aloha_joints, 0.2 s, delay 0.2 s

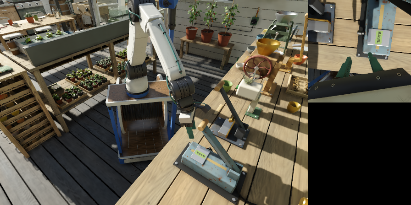R joints -18 19 107 16 40 -58, 805 195 105, 19 25 -95, 89 -45 6, 49. Camera 1274 -30 674, -77 9 -63, 13 99 -2
[-0.309, 0.332, 1.859, 0.288, 0.706, -1.004, 0.45]

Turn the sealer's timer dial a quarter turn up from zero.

[-0.418, 0.406, 1.746, 0.120, 0.855, -1.031, 0.29]
